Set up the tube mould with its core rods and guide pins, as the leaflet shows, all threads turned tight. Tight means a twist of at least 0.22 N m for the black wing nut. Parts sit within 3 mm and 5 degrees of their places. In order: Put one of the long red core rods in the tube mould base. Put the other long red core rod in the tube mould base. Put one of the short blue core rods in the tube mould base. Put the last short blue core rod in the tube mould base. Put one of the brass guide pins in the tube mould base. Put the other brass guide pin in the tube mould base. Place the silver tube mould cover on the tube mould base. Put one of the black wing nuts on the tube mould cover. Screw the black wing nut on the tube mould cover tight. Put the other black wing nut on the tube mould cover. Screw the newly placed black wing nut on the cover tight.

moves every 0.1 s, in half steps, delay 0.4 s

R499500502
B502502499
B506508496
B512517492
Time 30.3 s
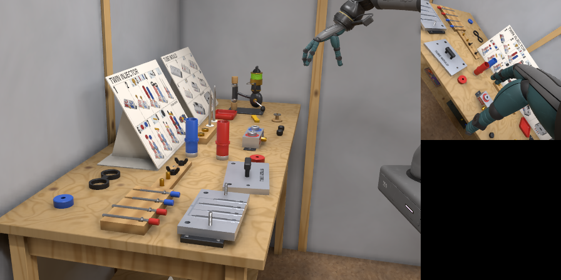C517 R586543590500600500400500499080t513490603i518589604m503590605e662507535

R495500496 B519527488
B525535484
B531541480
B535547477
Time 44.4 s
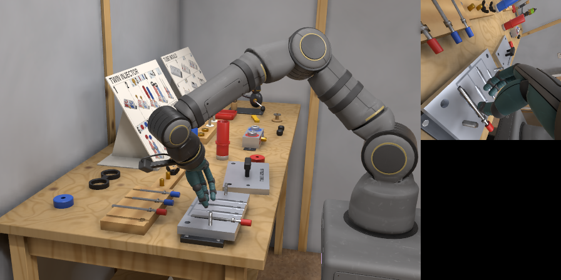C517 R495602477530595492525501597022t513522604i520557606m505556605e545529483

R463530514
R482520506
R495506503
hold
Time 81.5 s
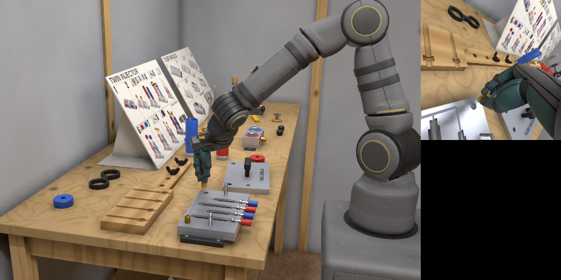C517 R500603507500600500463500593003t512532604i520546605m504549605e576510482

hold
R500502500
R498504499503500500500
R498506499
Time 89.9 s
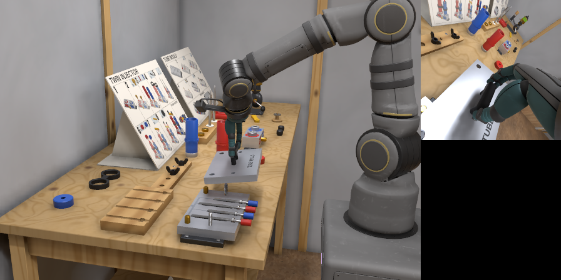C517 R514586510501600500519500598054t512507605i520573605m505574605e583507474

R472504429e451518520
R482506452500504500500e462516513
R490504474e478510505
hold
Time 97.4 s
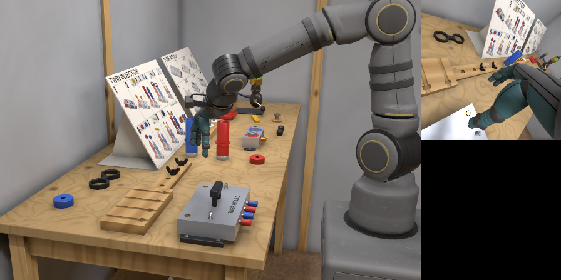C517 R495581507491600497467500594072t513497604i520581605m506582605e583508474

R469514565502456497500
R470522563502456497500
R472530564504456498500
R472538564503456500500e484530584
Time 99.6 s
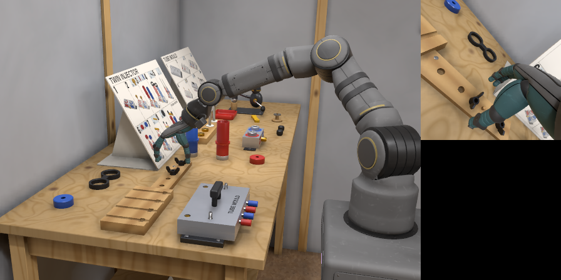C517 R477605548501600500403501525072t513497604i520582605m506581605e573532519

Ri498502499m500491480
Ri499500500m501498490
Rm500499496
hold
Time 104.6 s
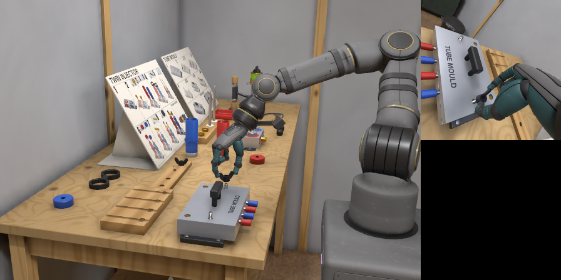C517 R512597503500600500410500456022t513515604i513563605m505537553e609528517

R500512500
R497514500
R497496500
hold
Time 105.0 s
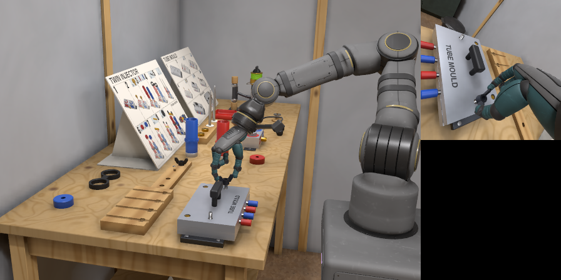C517 R512599503500600499410499456022t513515604i513563605m505537553e609529518

hold
hold
hold
Rt500506499i500496499
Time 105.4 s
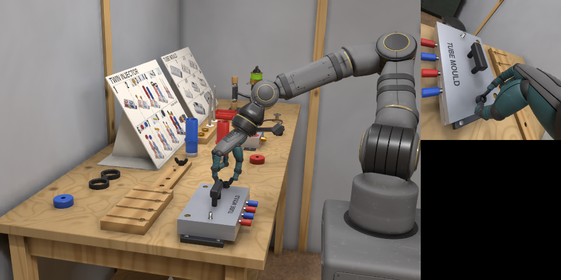C517 R512600503500600499410500456023t513515604i513562605m505537553e608529518

Rt500505500i500496500m500500501
Rt500507499i500494499
R500506500498502499500i501494499
hold
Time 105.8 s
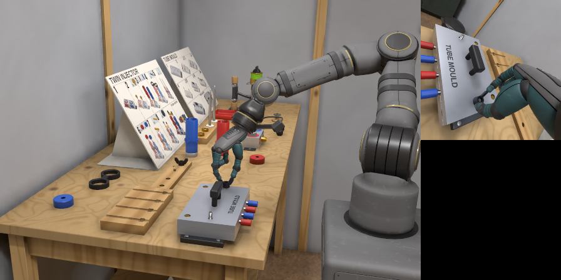C517 R511599503500600499410499456015t513519604i513557605m505537553e608529518

R502506501m500500499
hold
R500506503
hold
R500506500
R500506500
hold
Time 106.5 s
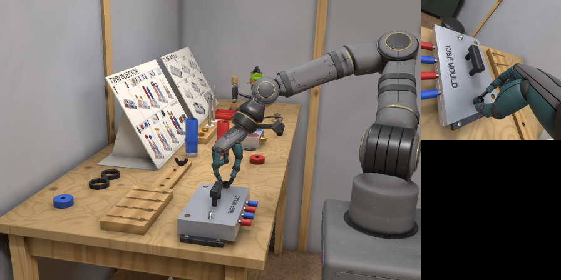C517 R512599503500600498410499457015t513520604i513558605m505537553e609529517

hold
hold
R500510500
R500514500501498498500
R500516500
R499500502500500500500
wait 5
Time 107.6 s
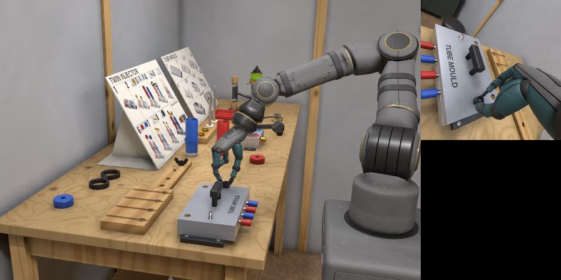C517 R512599503500600499410499456015t513520604i513558605m505537553e609529517

R500500500500500497500t500505499i500495499
Rt500499500i500502500m500500504
Rt500491501i500510501m500498506
Rt500487501i500514501m500500506
Rt500486500i500514500m500500505
Rt500492500i500507500m500500504
Rt500497500i500502500m500500503
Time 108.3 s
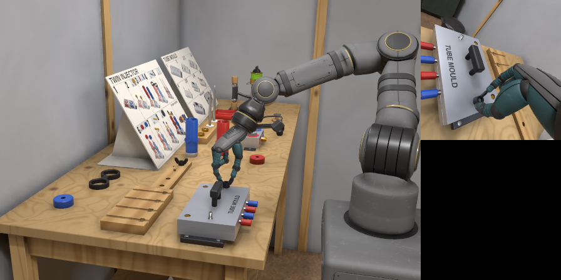C517 R512599503501600498410500457015t513520604i513558605m505537555e608529517

hold
R500506510t500501500
R500514526503500500500
R509520540
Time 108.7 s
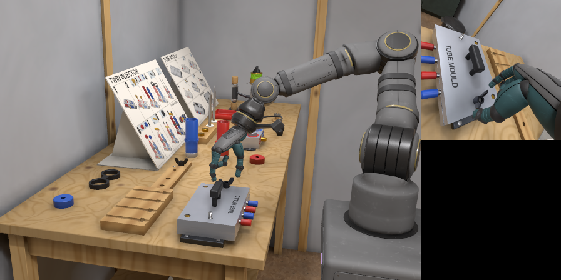C517 R512599503501600498410500457036t513506605i513573605m505536561e608529517

R522514543
R537508537
R544502525
R544500509
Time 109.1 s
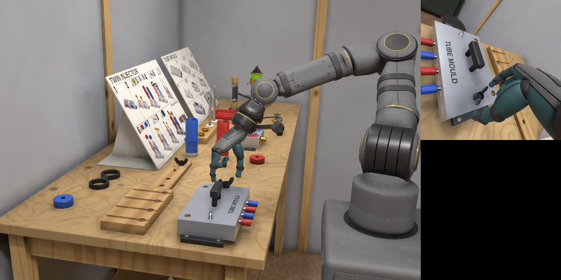C517 R512601506501600499410501457035t513507605i513572606m505537562e608530518

R543500494
R536500480
R526500467
R508500458
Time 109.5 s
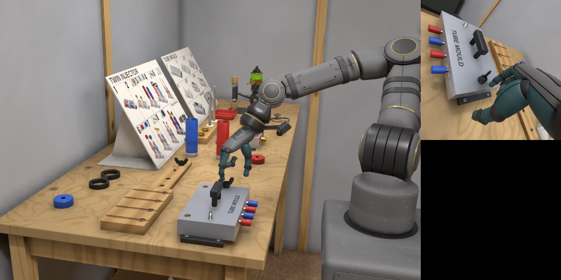C517 R519602511501600500410501457035t513507605i513572606m505537562e616532518

R491502454501498498500i500499500
R474502462
R460502476i501500500
R454500494i501502500
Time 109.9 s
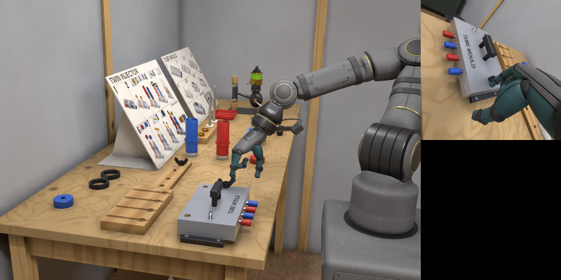C517 R524601507501600500410501457035t513507605i512572606m505537562e621531514

R454500512
R463500530i500504499
R478500541
R495500547i499504499
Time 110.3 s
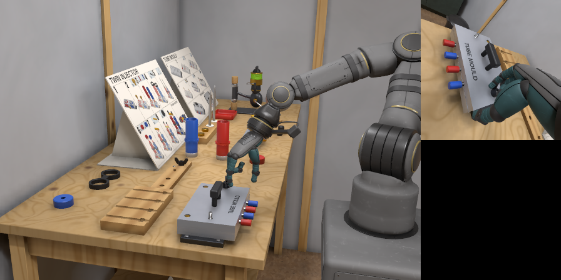C517 R519602502501600500410502456033t513507605i513569606m505537562e614528515

R513500544
R531500535
R542500518
R544500499i499497501
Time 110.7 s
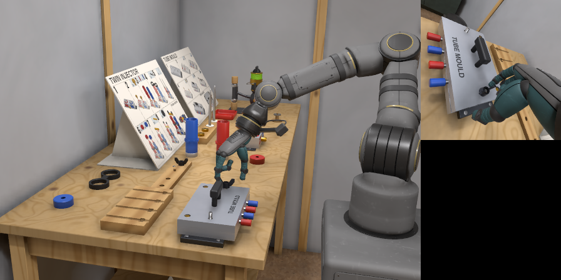C517 R514602507502600500410501456035t513507605i514573605m505537562e610530518

R541502481i499495501
R530502465i500494501
R513502454i501493501
R493500454i501494501
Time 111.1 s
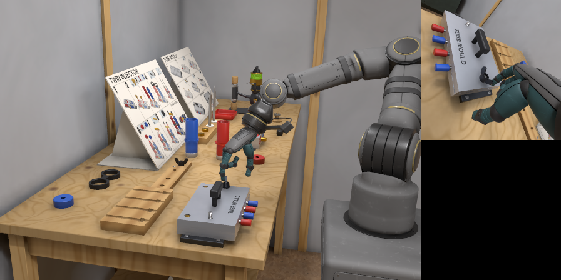C517 R521602511501600500410501456037t513507605i512577604m505537562e617532517

R474500459i502497500
R463500473
R455502489i501502500
R454502509i501504500
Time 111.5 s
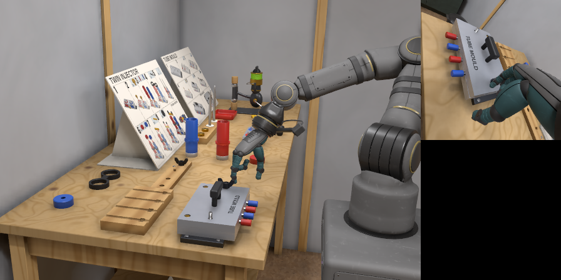C517 R524602505501600501410501457033t513507605i511569606m505537562e620530513

R460502527i500506500
R475500541i500506500
R493500548i499506500
R512500546i499504500
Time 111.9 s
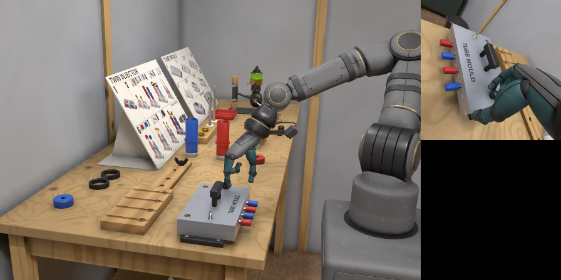C517 R517602502501600500410501456032t513507605i513566606m505537562e612528515

R528500535i498502500
R541500520i498499500
R544500502i499497500
R541500484i499495500
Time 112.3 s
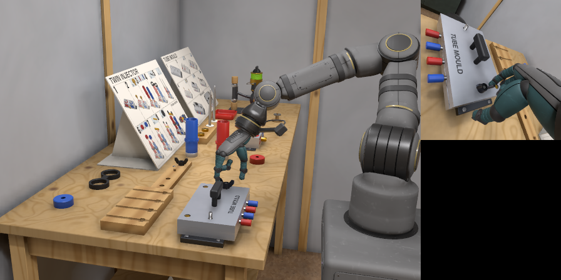C517 R515602509501600500410501456036t513507605i514575606m505537562e611530518

R531500468i500493500
R517502457i501493500
R499502453i502494500
R480502458
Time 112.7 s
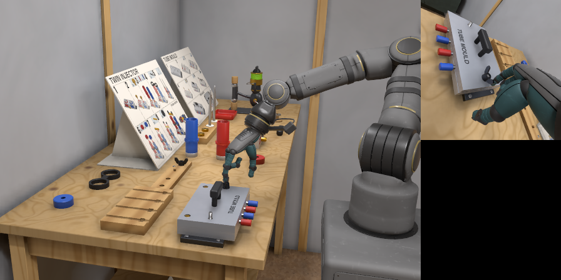C517 R522602511501600501410501456037t513507605i511577605m505537562e618532516

R463500470i502499500
R454502487i502501500
R454502507i501503501
R460500524i501505501
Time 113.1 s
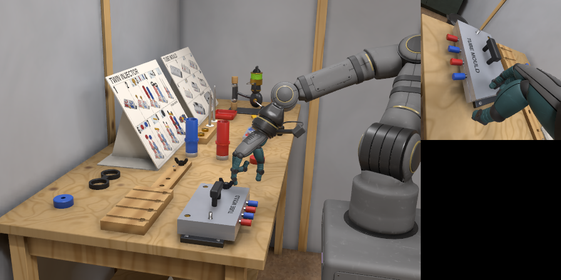C517 R523602503501600501410501456033t513507605i512568605m505537562e618529513

R473500540i500506500
R489500545
R508500547i499504500
R526500538i498502500
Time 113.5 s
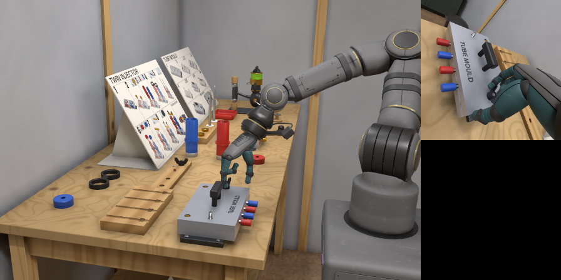C517 R516602503502600500410501456032t513507605i514568606m505537562e611528516

R540500524
R545500505i498497500
R542500485i499495500
R532500469i499494500
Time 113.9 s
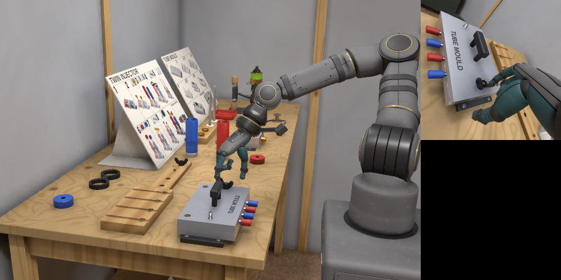C517 R516602510501600500410501456036t513507605i514576605m505537562e612531518

R518500458i500493500
R501500454i501494500
R482502458i502496500
R465502470
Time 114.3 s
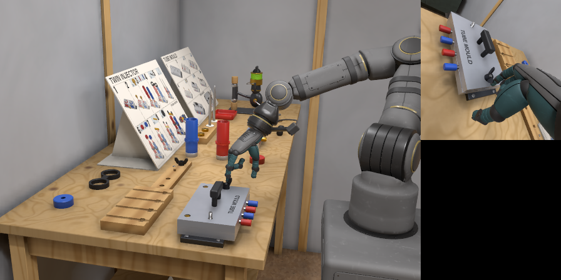C517 R523603509501600501410501456036t513507605i511575605m505537562e619531515

R454502484i502501501
R453502504i502503501
R458502520i501505501
R471500536i500506500
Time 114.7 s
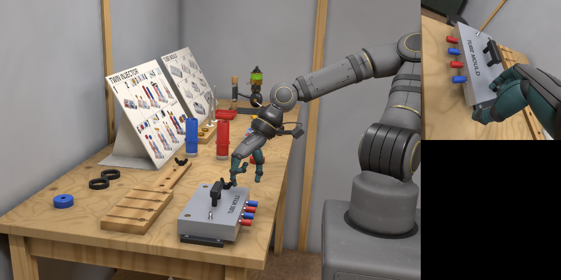C517 R522603502501600500410501456032t513507605i512567605m505537562e617528513

R487500546i499506500
R505500548i499505499
R524500540
R534500527i498500499
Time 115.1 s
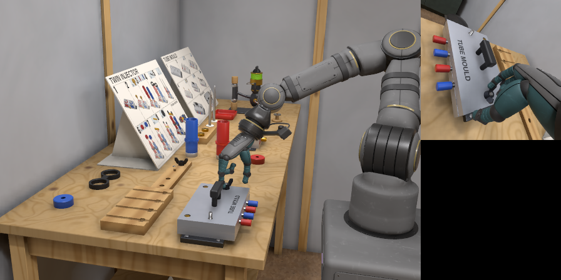C517 R515603504501600500410501456033t513507605i514569606m505537562e609528516

R534500512i498498500
R526500500i499495500
R519500492i500494501
R512500492i500493501
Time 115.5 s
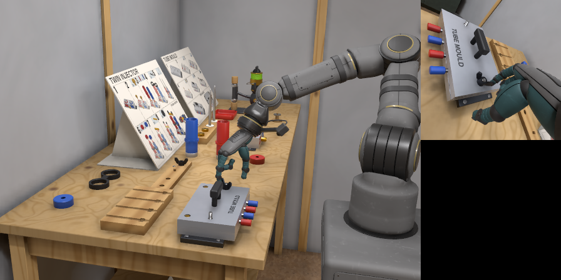C517 R518603511501600500410501456037t513507605i513577605m505537562e613531517

Ri501493501
R502500497i501493500
hold
hold
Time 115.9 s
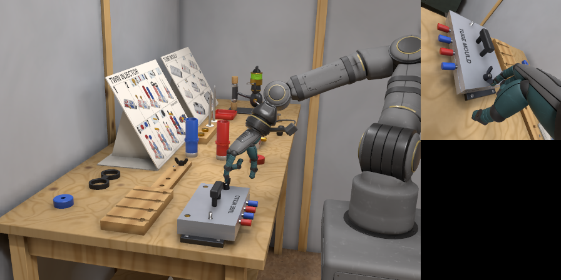C517 R521603511501600501410501456036t513507605i512575605m505537562e617531516

Ri501497500
hold
R500498497
R504498495499500502500i502498501
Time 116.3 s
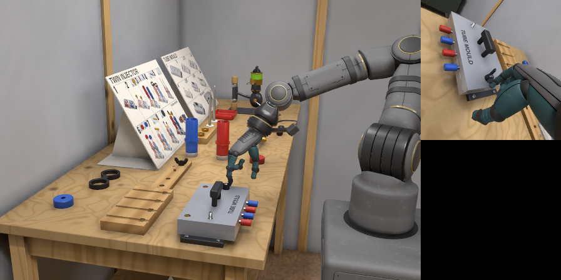C517 R522603510501600500410501456034t513507605i512570605m505537562e617531515

R506496492i502499501
R509498489500500503500
R508498486
R507500485i500501500
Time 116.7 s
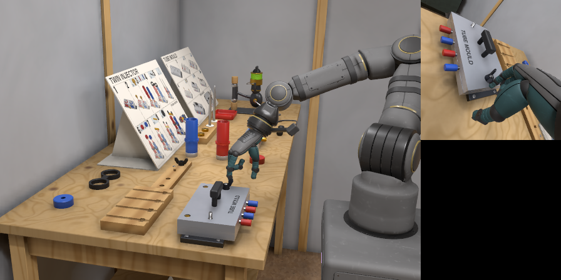C517 R522603510501600500410501456033t513507605i512570605m505537562e617531515

R502500484
R502500481i501502500
R501498480i501503500
R498498480
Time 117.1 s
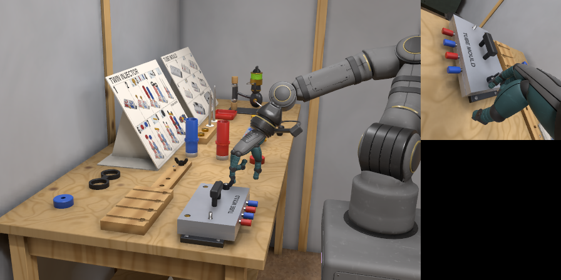C517 R523603509500600501410500457033t513507605i512569606m505537562e619530514

R495498483i502504500
R494498482
R491498483i503506499
R489500481i504507499
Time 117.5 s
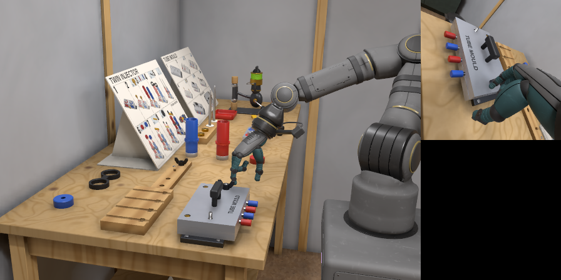C517 R524603506500600501410500457033t513507605i511569606m505537562e619530513

R487500482i504509500
R485500483i504512500
R483500483i504515500
R483500483i504518500
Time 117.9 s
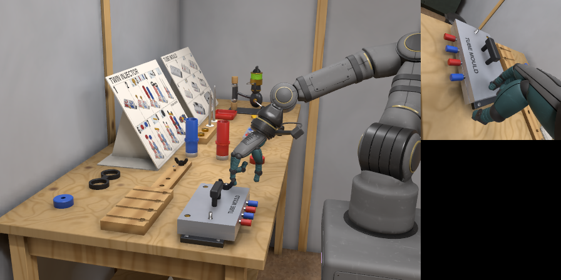C517 R523602505500600501410500457031t513507605i512565605m505537562e618529513

R481500485i504521500
R477500487i504524500
R476502488i503528499
R497500498500500500500i503532498
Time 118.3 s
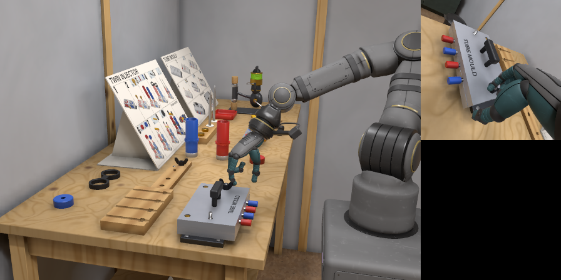C517 R521602504500600501410500457028t513507605i513560604m505537562e616528513

Ri502537497
Ri502539496
R493500492i502536494
Ri502537493
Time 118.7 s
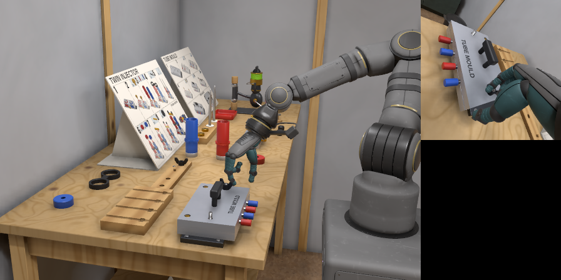C517 R520602504500600500410500457027t513507605i515556604m505537562e615528514

Ri501537492
Ri501538492
Ri500539491
Ri500539490
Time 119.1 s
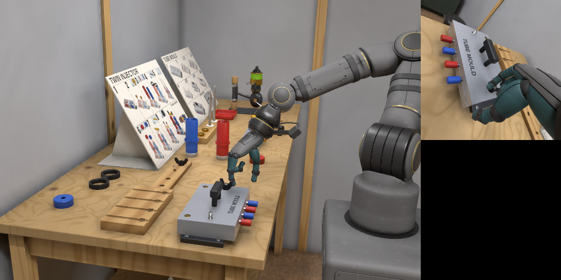C517 R522602504500600500409500458031t513507605i515564605m505537562e617528513

Ri499539490
R488500493i498538490
R491500498
R492492504
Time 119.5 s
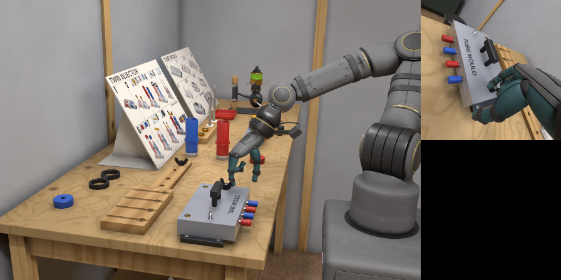C517 R522602504500600500409500457032t513507605i514566606m505537562e617528513

R488476508500502500500i498537489
R473466524502508501500
R452468551500520503500i497533489
R436486577500528500500i498512496
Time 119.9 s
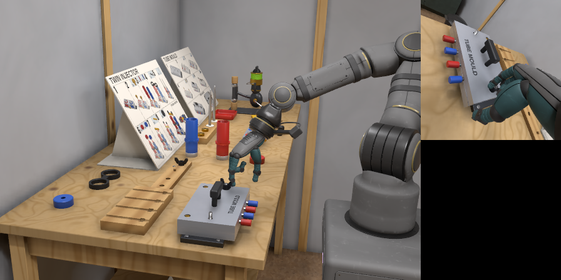C517 R522602505501600500410501457033t513507605i514569606m505537562e617529513

R431502599500532500500i500479507
R431510606500534500500i501472508
R429512607502534501500i501478505
R428512606502536501500i501489501
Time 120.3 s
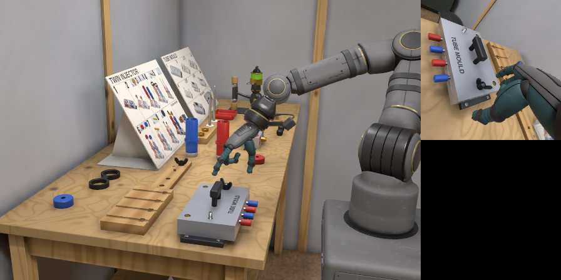C517 R516598512500600500406500465049t513507605i511601597m505537562e613527514

R428512606502536501500
R428514606502536501500
R429514607502536501500
R428514606502534501500
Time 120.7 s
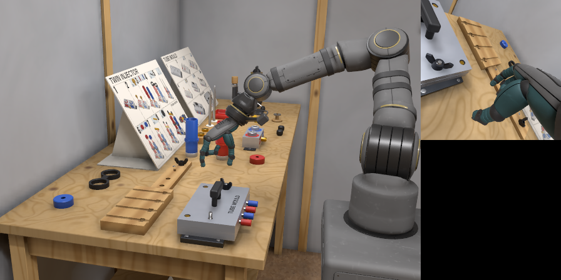C517 R504600531501600500401501485035t513507605i512573605m505537562e600527518

R429512605503534500500
R435512594503530500500
R449510577503526500500
R466508552502518501500
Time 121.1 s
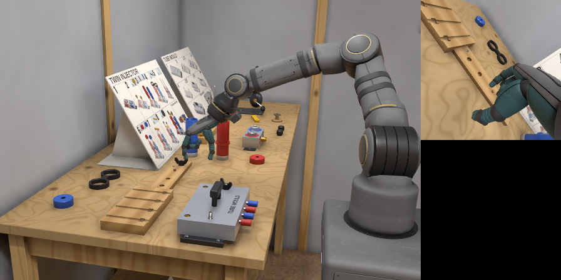C517 R491602549500600500400500506035t513507605i513572605m505537562e587532522

R482504529
hold
hold
hold
